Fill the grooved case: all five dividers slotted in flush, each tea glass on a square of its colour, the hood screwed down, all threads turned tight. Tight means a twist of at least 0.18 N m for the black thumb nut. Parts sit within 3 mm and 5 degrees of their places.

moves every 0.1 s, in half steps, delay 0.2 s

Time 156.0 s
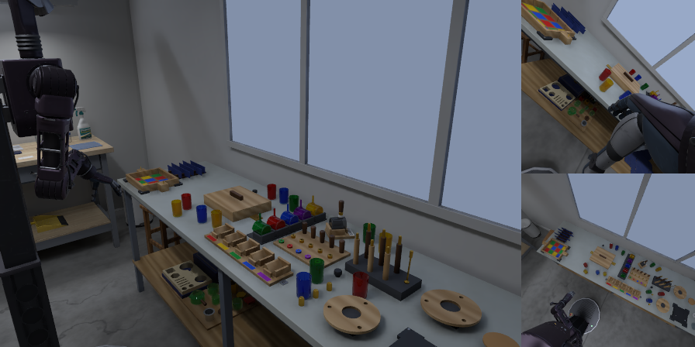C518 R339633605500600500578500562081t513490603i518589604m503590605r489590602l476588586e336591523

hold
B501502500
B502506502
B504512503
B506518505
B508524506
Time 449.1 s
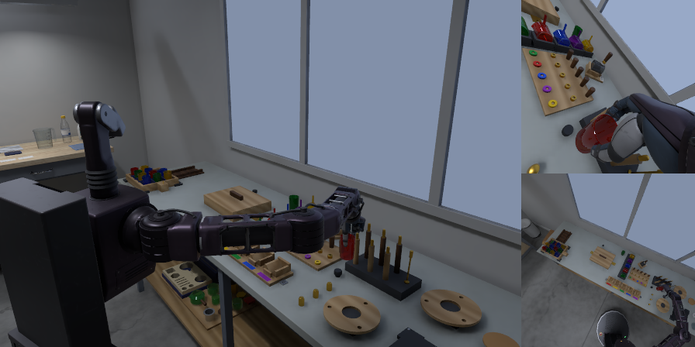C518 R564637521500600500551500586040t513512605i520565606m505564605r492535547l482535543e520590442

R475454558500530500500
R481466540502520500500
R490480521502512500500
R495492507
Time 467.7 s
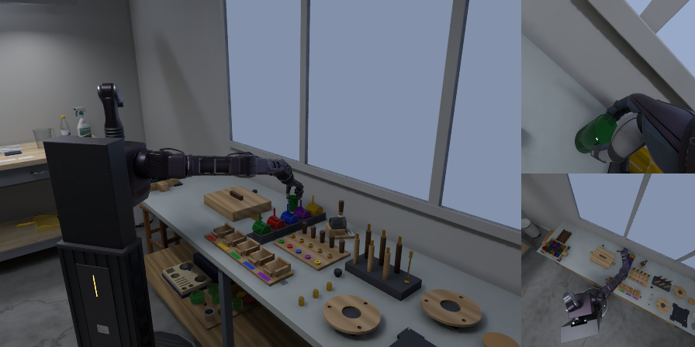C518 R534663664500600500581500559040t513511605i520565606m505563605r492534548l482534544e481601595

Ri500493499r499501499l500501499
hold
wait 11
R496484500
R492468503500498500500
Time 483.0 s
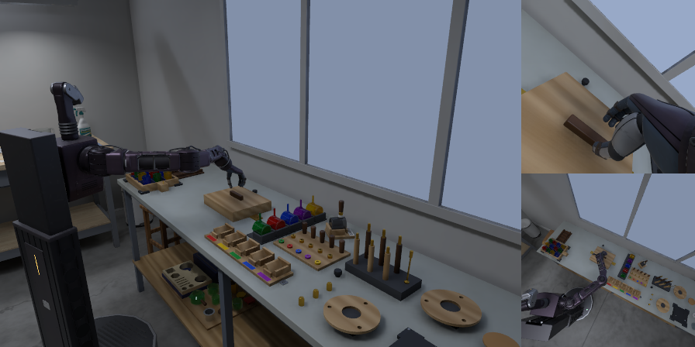C518 R465650678500600500584500555034t513516605i518562605m504562606r490563603l477565592e426595601

hold
hold
hold
hold
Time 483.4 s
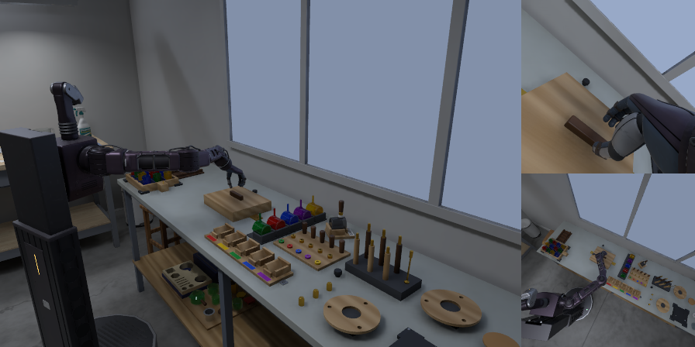C518 R465650678500600500584500555034t513516605i518562605m504562606r490563603l477565592e426595601

hold
hold
R498508502
R498520504
R500534504
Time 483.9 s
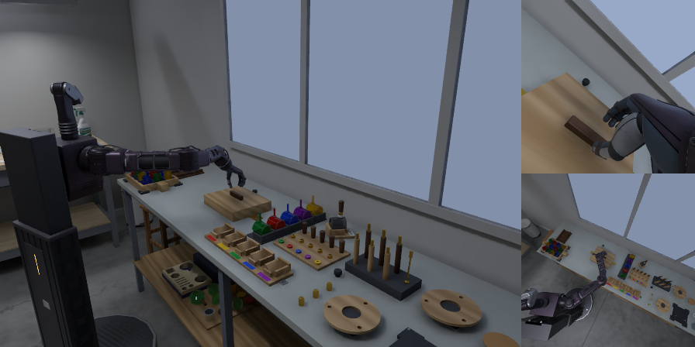C518 R465650678500600500584500555034t513516605i518562605m504562606r490563603l477565592e425596601

R500538504500498500500
R498538504
R498536502
R498530500
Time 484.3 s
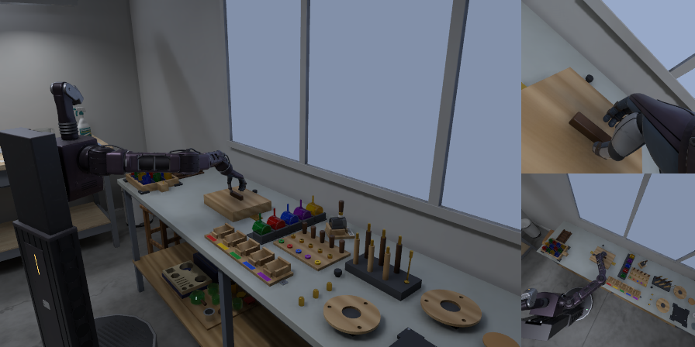C518 R465657679500600500583500556034t513516605i518562605m504562606r490563603l477565592e425598602

R498524498
R496512500
hold
hold
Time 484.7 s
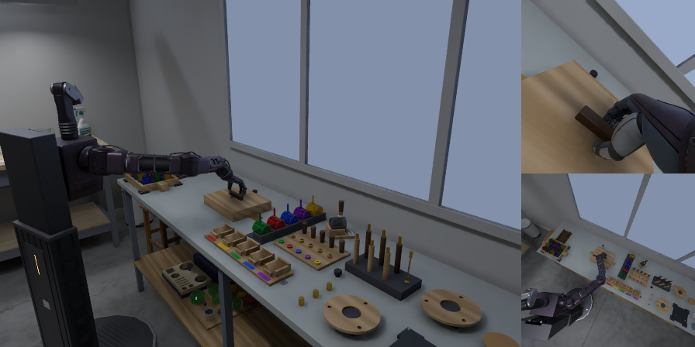C518 R465663679500600500583500556034t513516605i518562605m504562606r490563603l477565592e424602604

R498498500
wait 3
Rt500505500i500495500m500494500r500494500l500496500
R498500500
Rt500505500i500495500m500494500r500494500l500496500
Rt500505500i500495500m500494500r500494500l500495500
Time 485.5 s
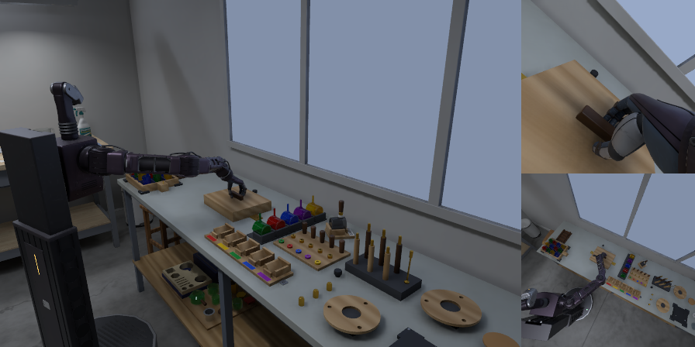C518 R465663680500600500583500556029t513518605i518560605m504559606r490561603l477563592e424602604

Rt500504500i500495500m500494500r500494500l500495500
Rt500504500i500495500m500499499r500494500l500495500
Rt500504500i500494500r500500499l500494500
Rt499500500i500494500l501494500
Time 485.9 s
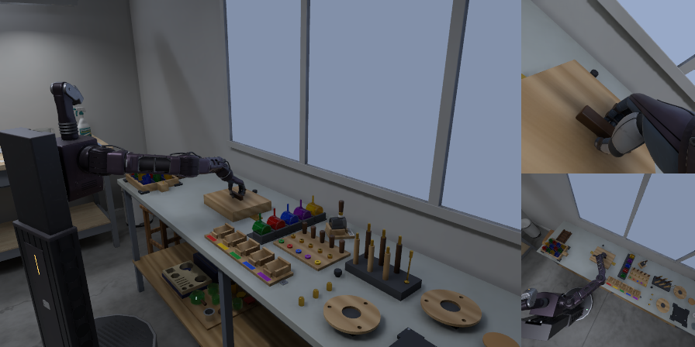C518 R465663680500600500583500556019t513523605i518555605m504554606r490555603l476558592e424602604

Rt500507498i500496499m500498500r500497499l501494500
Rt502523491i499489495m500493498r500497499l501498499
Rt505537481i499482491m500489496r500496499l500497499
Rt506540477i499480490m500490495r501495499
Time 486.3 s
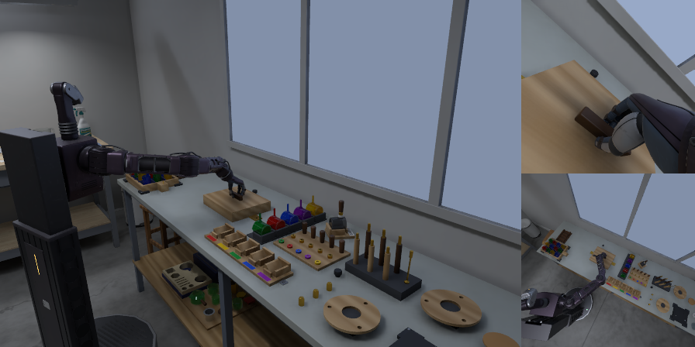C518 R465663680500600500583500556016t513523605i518551606m504554605r489553602l477552592e424602604

Ri498479490m500490496
Rt505538478r501495498
Rr500494498
hold
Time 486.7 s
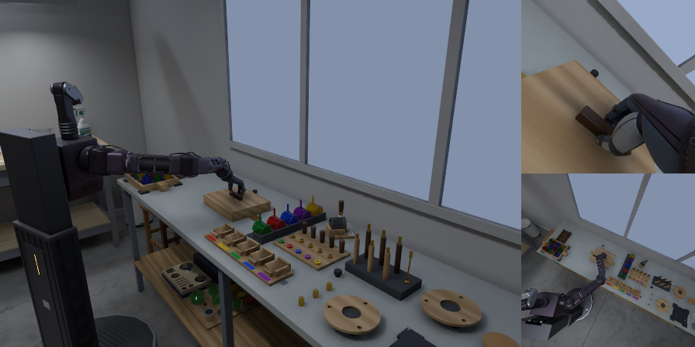C518 R465664680500600500583500556012t513526604i518551605m503551605r490552602l476551592e424602604

hold
Rt506538478r501496498
hold
hold
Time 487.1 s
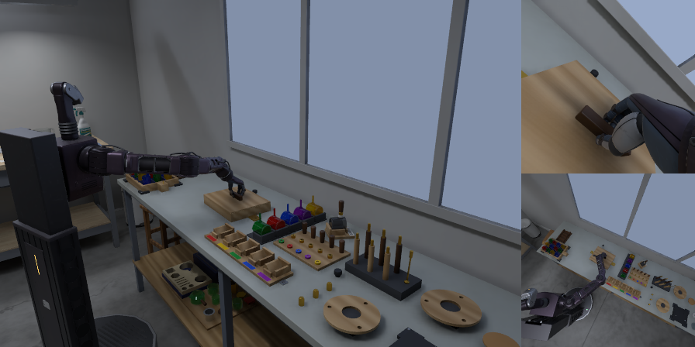C518 R465664680500600500583500556012t513526604i519550605m503551605r489551602l476551592e424602604

Rt505538478
R496498500t504538478
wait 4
R498484498
R500470498500502500500
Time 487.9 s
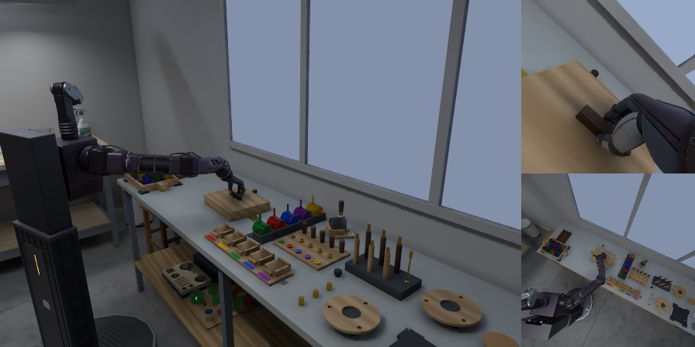C518 R465664680500600500583500556012t514526604i520551605m503551605r490551601l477551592e424602604

R507448495500510500500
R513432489500520500500
R520428486500528498500
R524436485500532500500e500470504
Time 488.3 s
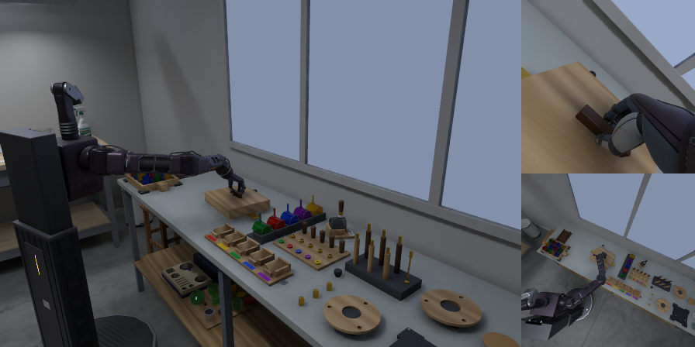C518 R466657679500600500585500552012t514526604i520551605m503551605r490551601l477550592e425599603

R526442483500534500500t505538478e500470514
R526442483500534500500
R524444483500534500500t504538478
R524444483500532500500t502538478
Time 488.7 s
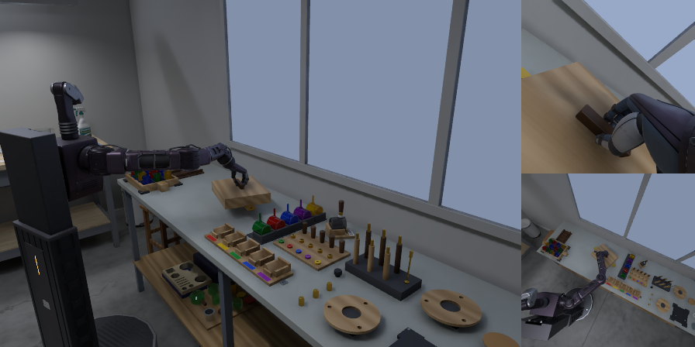C518 R472645676500600500595500531012t515527604i520551605m503551605r490551601l477550592e425593605

R518454486500526498500
R509470491500516498500t501538478
R502482496500508500500
hold
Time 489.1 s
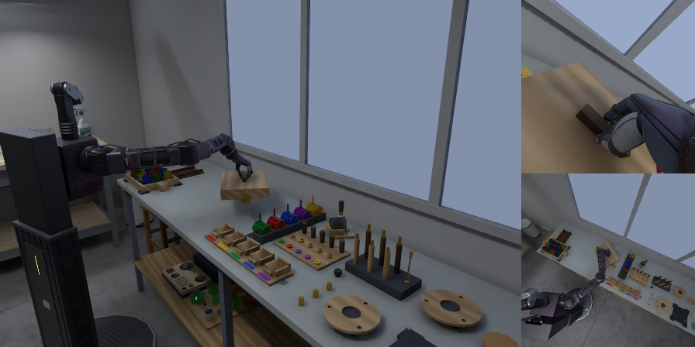C518 R477636673500600500599500511012t514527604i520551605m503551605r490551601l477550592e424590607

hold
hold
B500501501
B500504507
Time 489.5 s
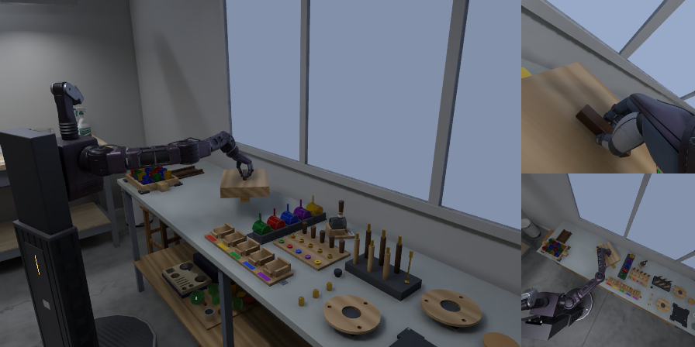C518 R477635672499600500600501509012t514527604i520551605m503551605r490551601l477550592e424589608

B500511518
B499519532
B498526544
B498533555
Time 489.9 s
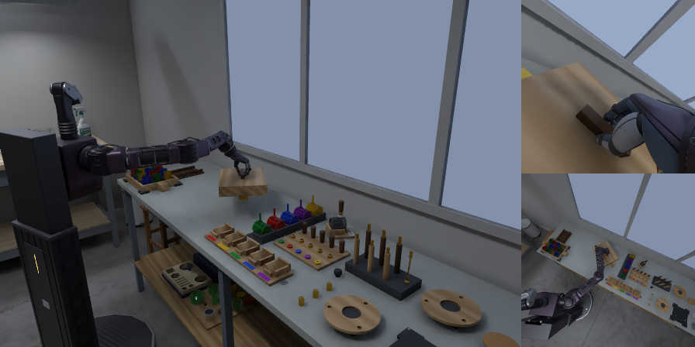C518 R470635683499600500599501515012t514527604i520551605m503551605r490551601l477550592e419589616

B498538562
B497541568
R498496496 B496544573
R496494496500500498500 B496544574
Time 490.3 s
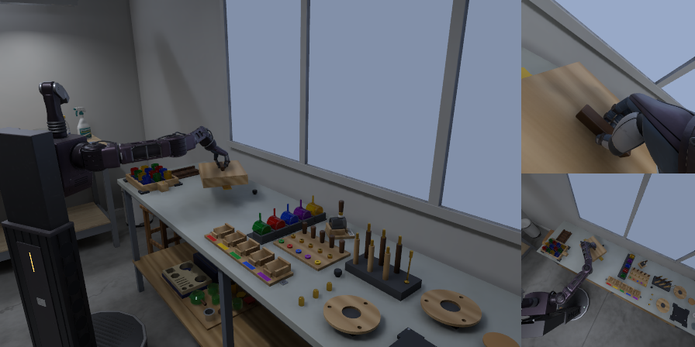C518 R436635720499600500594501533012t514527604i520551605m503551605r490551601l477550592e399589644

B497544574
B497541570
B497538565
B497533556
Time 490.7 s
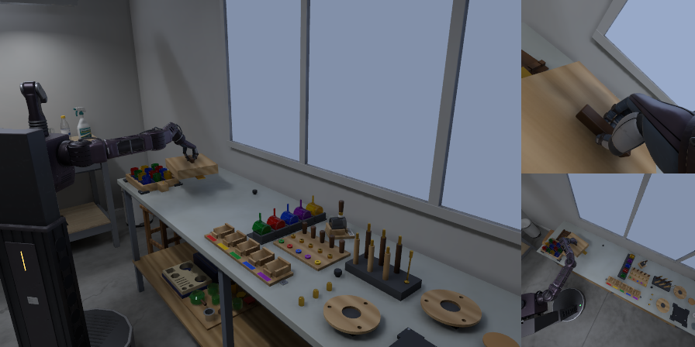C518 R387635754500600500585500553012t514527604i520551605m503551605r490551601l477550592e369589673

B498528546
B499521535
B500514523
B500506510
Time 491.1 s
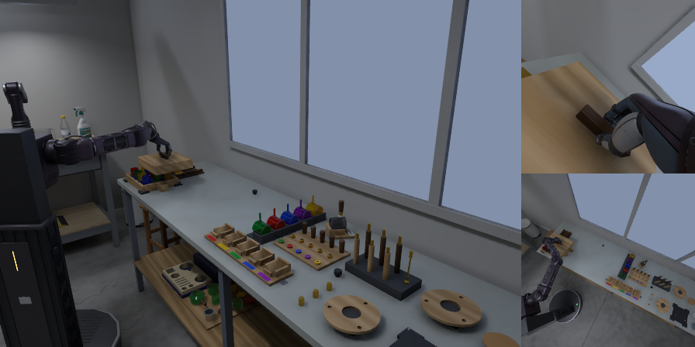C518 R352635770500600500576500565012t514527604i520551605m503551605r490551601l477550592e346589687

hold
hold
hold
hold
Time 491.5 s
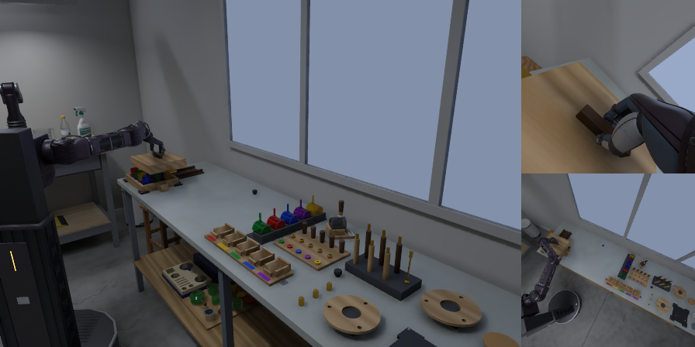C518 R349635772500600500575500566012t514527604i520551605m503551605r490551601l477550592e343589688

hold
hold
hold
R502502496
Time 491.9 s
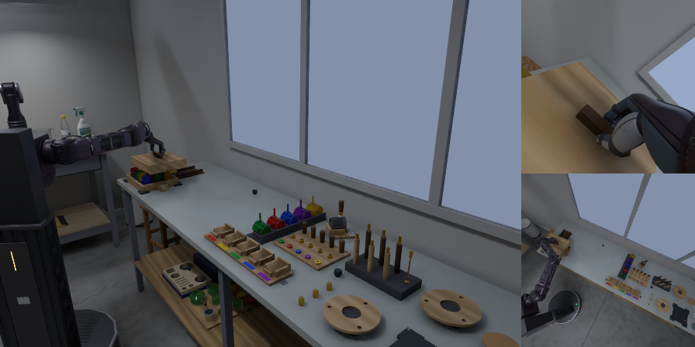C518 R348635772500600500575500566012t514527604i520551605m503551605r490551601l477550592e343589688

R505510494
R503518494
R498520496
R498512498
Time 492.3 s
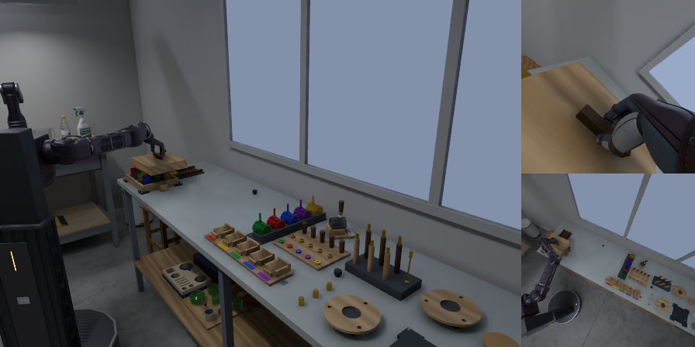C518 R349637771500600500575500566012t514527604i520551605m503551605r490551601l477550592e343590688

R498502498
hold
hold
hold
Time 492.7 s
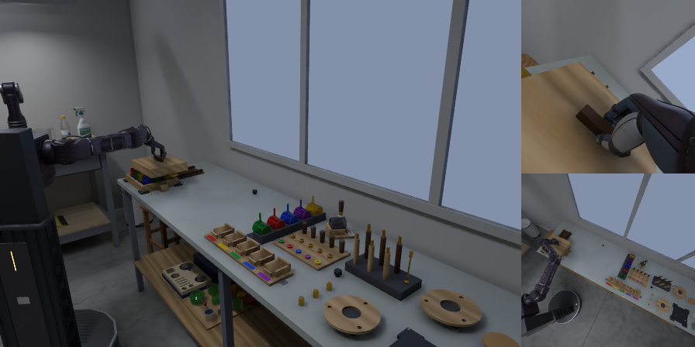C518 R349640771500600500575500566012t514527604i520551605m503551605r490551601l477550592e343592688

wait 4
R496494496
hold
hold
hold
R486494502
R471494509
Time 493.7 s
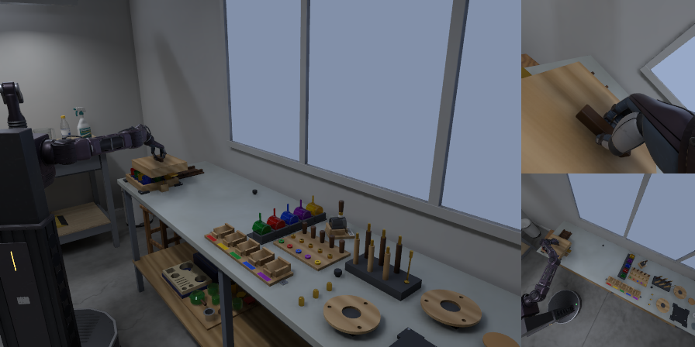C518 R349640771500600500575500566012t514527604i520551605m503551605r490551601l477550592e344592688

R452496515502502502500
R446496518502504502500
R441498519502504500500
R446502518502502500500
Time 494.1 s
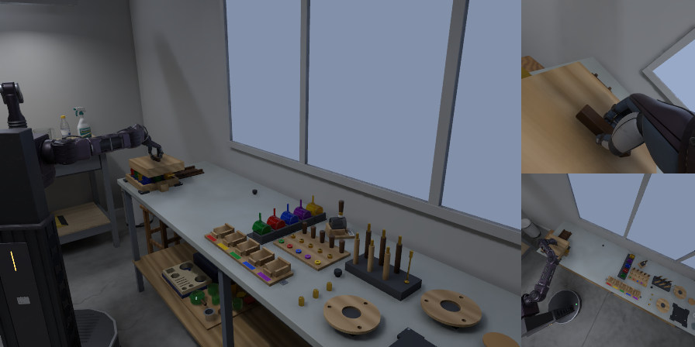C518 R341640774499600501576500565012t514527604i520551605m503551605r490551601l477550592e339592691

R462514512502502500500
R484526502
R496532498
R498526498
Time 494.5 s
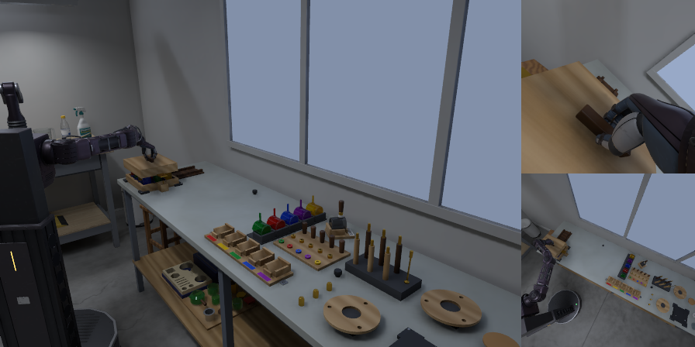C518 R334642778499600501577500564012t514527604i520551605m503551605r490551601l477550592e334593695

R498512498
hold
R498496496
hold
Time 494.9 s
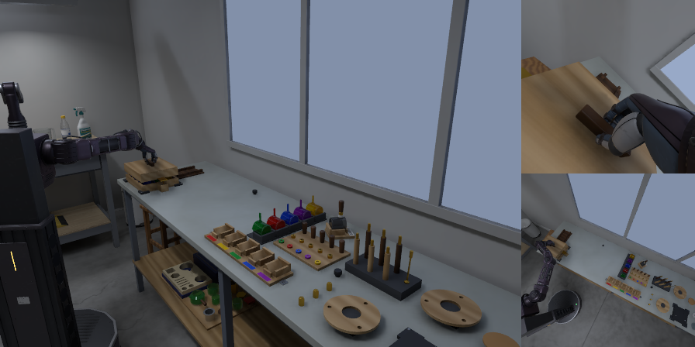C518 R334648778499600501577500564012t514527604i520551605m503551605r490551601l477550592e333596695

hold
hold
R496494498
hold
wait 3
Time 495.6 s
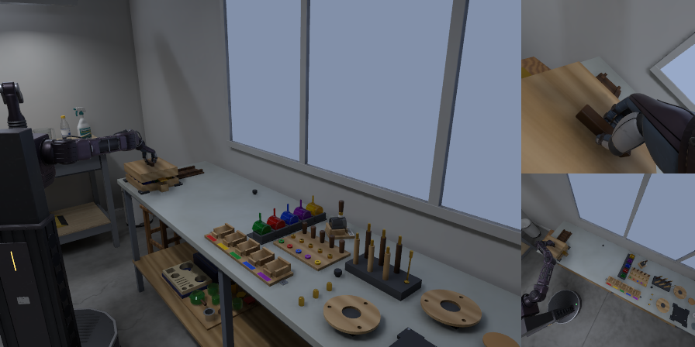C518 R334648777499600502577500564012t514527604i520551605m503551605r490551601l477550592e333596695

R498496500500502500500
hold
hold
hold
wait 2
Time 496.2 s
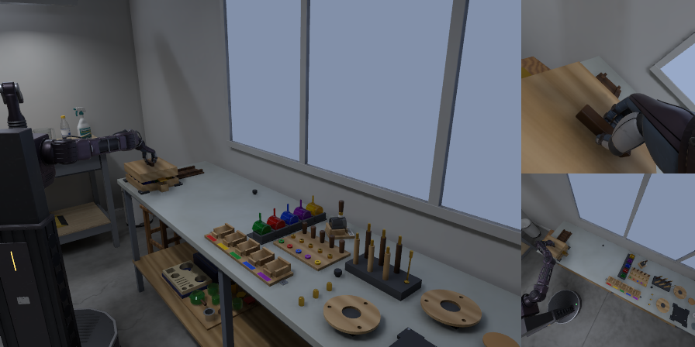C518 R333648778499600501577500563012t514527604i520551605m503551605r490551601l477550592e332597695

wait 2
R498498496
R498502496
R498506498
R498506498
R496506498
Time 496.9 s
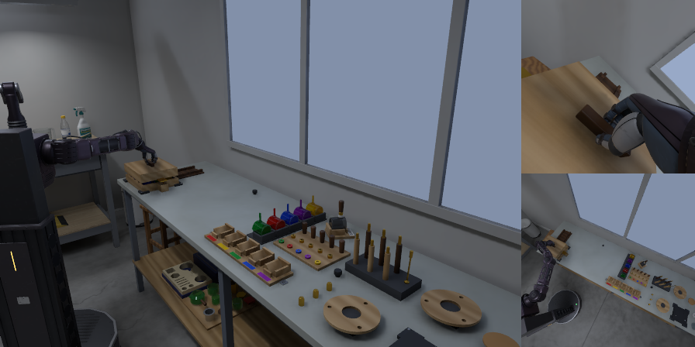C518 R334649778499600501577500563012t514527604i520551605m503551605r490551601l477550592e332597695

R498506498
R498506498
R498506496e500498500
R496506496
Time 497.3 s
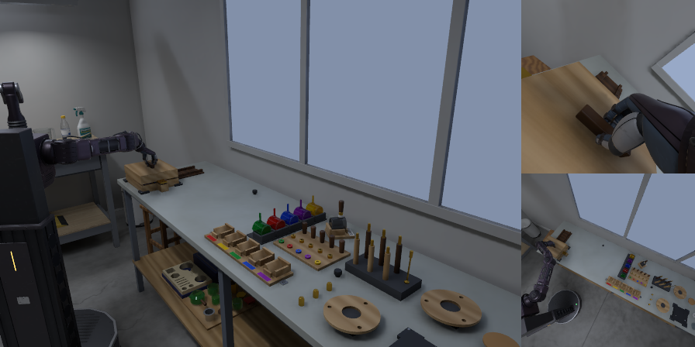C518 R334651778499600501577500563012t514527604i520551605m503551605r490551601l477550592e332598695

R498504498
R498504498
hold
R498496498
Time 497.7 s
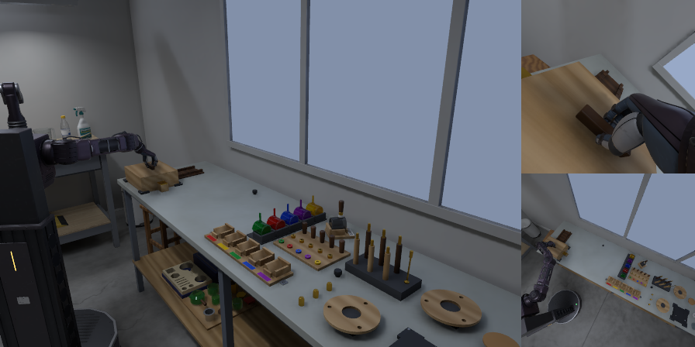C518 R334653778499600501577500563012t514527604i520551605m503551605r490551601l477550592e332598696

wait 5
Rt503530486i498483493m500493497r500497499
Rt501511497i499494498m500497499r500499500l500499500
Rt500499500i500501500m500501500r500501500l500501500
Rt499497500i499503500m500503500r500503500l500503500
Rt499496499i500505500m500505500r500505500l500505500
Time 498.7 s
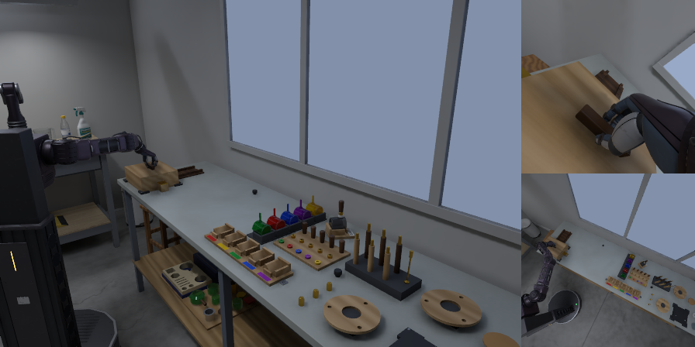C518 R334653778499600501577500563013t515525604i520551606m503551605r490551601l477550592e332598696

Rt499489499i499512499m500512500r500510500l500511500
Rt499491500i498510500m501509500r500509501
Rt499495500i498506500l500509500
Ri499501500
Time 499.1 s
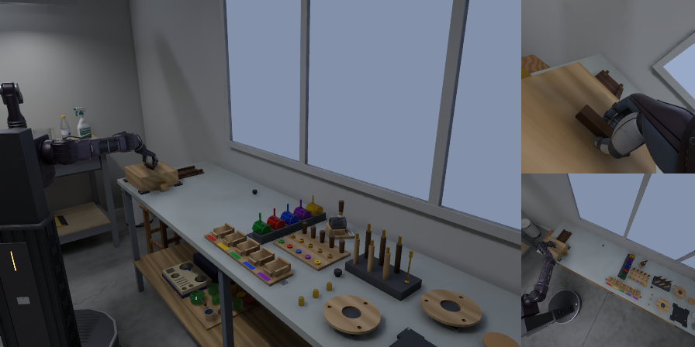C518 R334653778499600501577500563029t514518604i520560605m503560605r490559601l477558592e332598696

hold
hold
R498484498
R498468498
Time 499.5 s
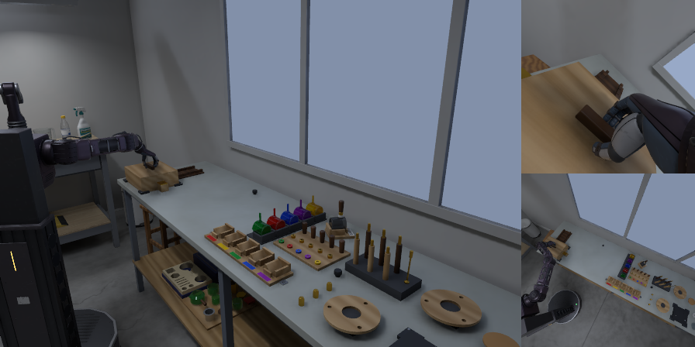C518 R334653778499600501577500563035t513515604i518563605m503563605r490562602l477564592e332598696

R498448498
R498436498
R498440498e504466500
R498456498
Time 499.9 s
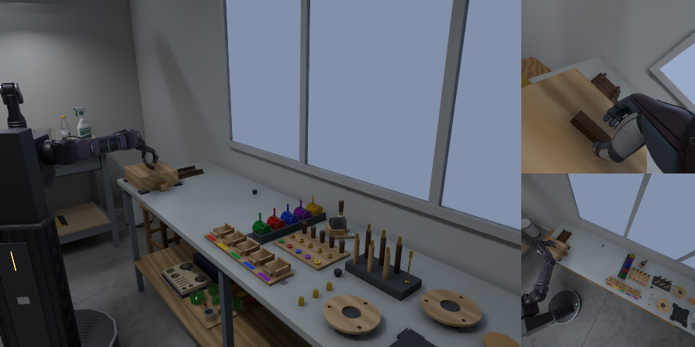C518 R334644778499600502577500563035t513515604i518563605m503563605r490562602l477565592e333594695

R498478498
R498492498
hold
hold
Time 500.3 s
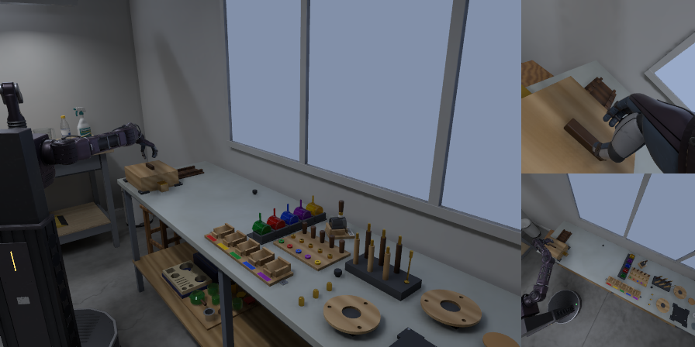C518 R334638778499600501577500563035t513515604i518563605m503563605r490562602l477565592e333591695

hold
Ri499501501m500499500
Rt499494502i498508502m500492497r500496498l500499500
Rt500485502i497517501m501480483r500483489l502487497
Rt500478500i496522498m501475466r501474473l505471484
Rt500480498i496517497m501483466r502476461l505471469
Ri498510497m500494479r501489466l502483465
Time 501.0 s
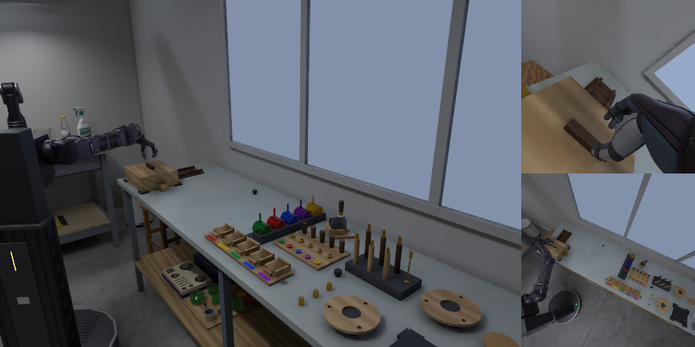C518 R334638778499600501577500563044t512505606i516575607m504548595r490551596l478556590e333591695

Rm501499492l500495476
Rm501500495l500500488
Rr500500498
Rm500500497
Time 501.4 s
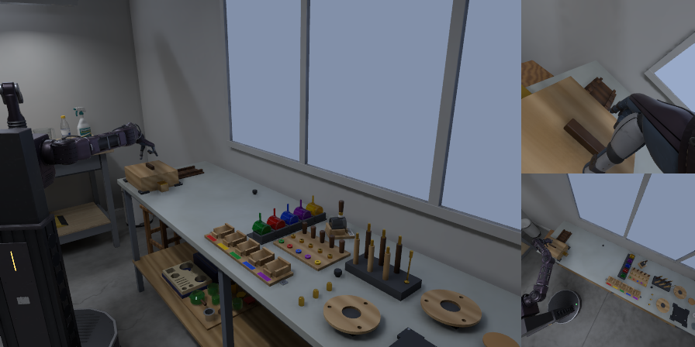C518 R334638778499600501577500563059t512490603i513588604m505536566r491534557l482532554e333591695

hold
hold
R503500494500492500500t500509502i499495501
R509500489500482500500t500517502i499488501
R516500482500472500500t500516501i499488500
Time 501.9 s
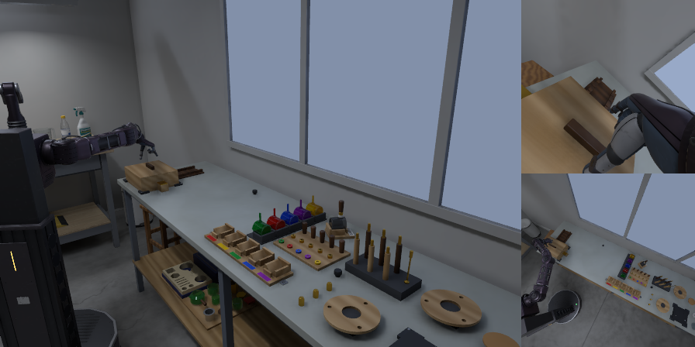C518 R334638778499600501577500564060t512490603i513587604m505536563r491534556l482532551e334591695

R520500480500466500500t500511500i500492499
R523500478500462498500t500510499i500492499
R522502480500462498500t500506500i500495500
R522502480500462500500t500505500i500494500
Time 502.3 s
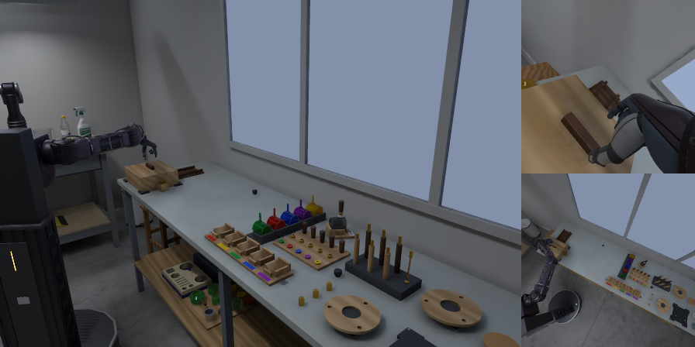C518 R337639775499600501562500578035t512507605i512573605m505536563r491534556l482532551e343591689

R522502480500462500500t500503500i500496500
R523500478500462500500t501516498i502483498m500500498r500500498l501501498
R523500478500462500500t501506499i501493499m500500499r500500499l501501499
R522500480500462500500t500497500i500502500m500501500e527492473
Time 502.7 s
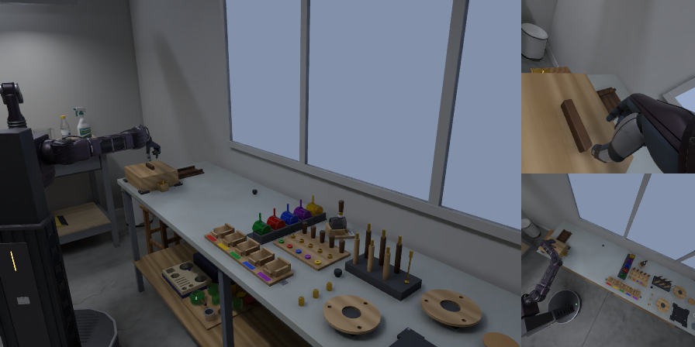C518 R342639771500600501539499592025t512514604i512566605m505536563r491534556l482532551e350592682

R522502480500462500500m500500501r500500501l500500501e523492474
R522500480500462500500m500500501
R520502480500462500500
R523502478500462500500
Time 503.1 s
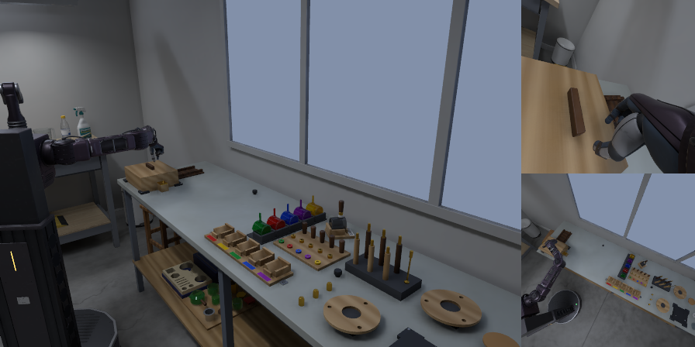C518 R347640767499600501513500599023t513515604i513564605m505537562r491534555l482533550e355592676

R523502478500464498500
R518500482500470498500
R514500487500476498500
R507498493500486500500
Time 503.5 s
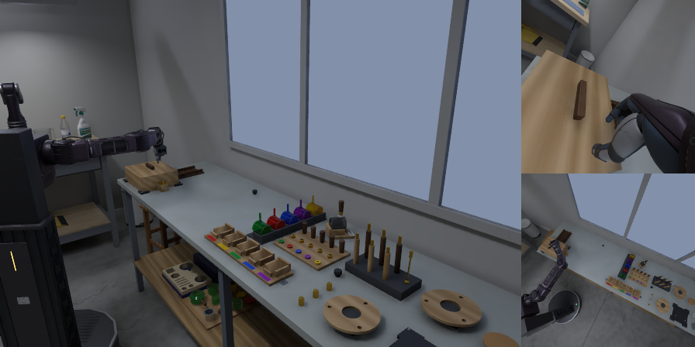C518 R352641763500600501487499599025t512513604i513565605m505536562r491534556l482533550e357593673

R500498496
hold
hold
hold
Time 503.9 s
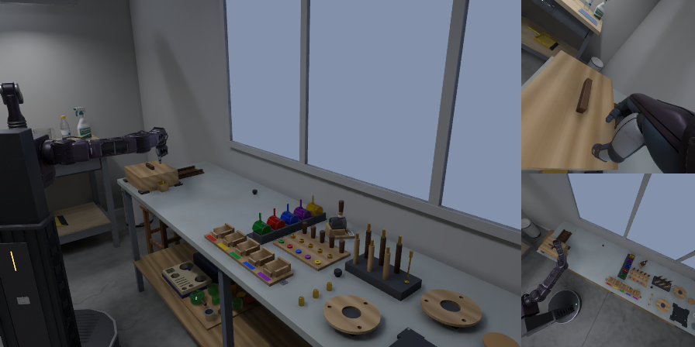C518 R353641762500600501479499598025t512513604i513565605m505536562r491534556l482533550e357594673

hold
hold
R498500498
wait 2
R498498500
hold
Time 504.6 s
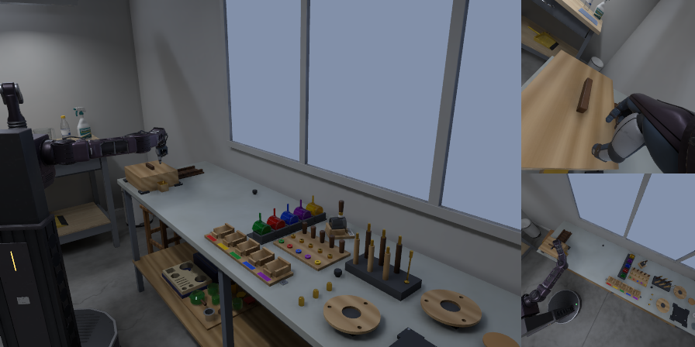C518 R354641762500600500479499598025t512513604i513565605m505536562r491534556l482533550e357594673

hold
B499499499
B497496498
B494491496
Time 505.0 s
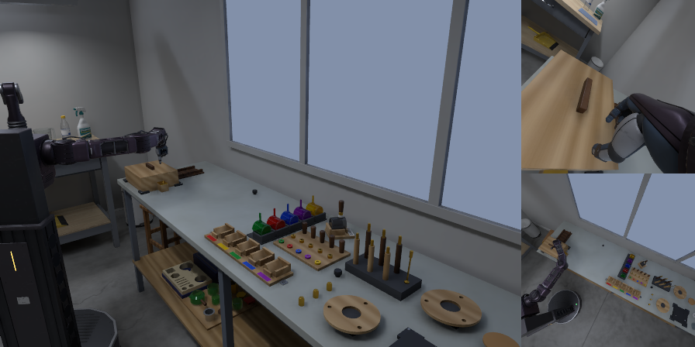C518 R354641762500600500479500598025t512513604i513565605m505536562r491534556l482533550e357594673

B491486493
B488481490
B484477488
B481472486
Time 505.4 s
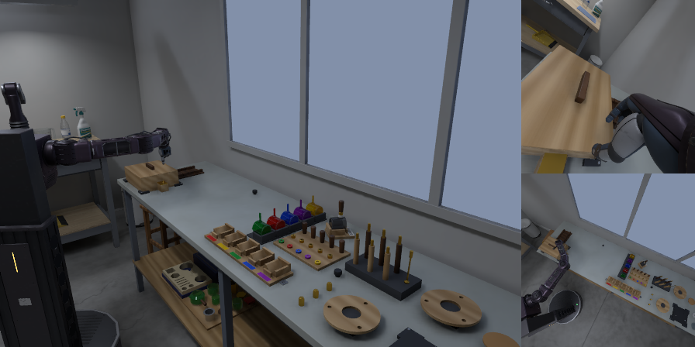C518 R363641757500600500481500598025t512513604i513565605m505536562r491534556l482533550e364594667

B478468484
B476465482
B473461480
B471457478
